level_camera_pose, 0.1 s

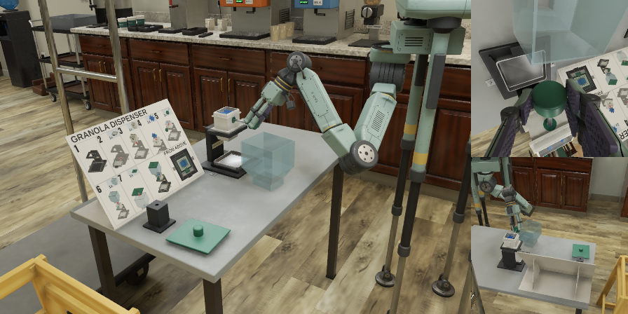R 49 492 1361, -61 79 -2, -52 -42 -74, 40. Base. Camera 686, -2 42 91, 100 4 0
R512623590439579498448458426040 B500500500

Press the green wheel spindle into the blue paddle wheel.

R511623591439579498448458426031
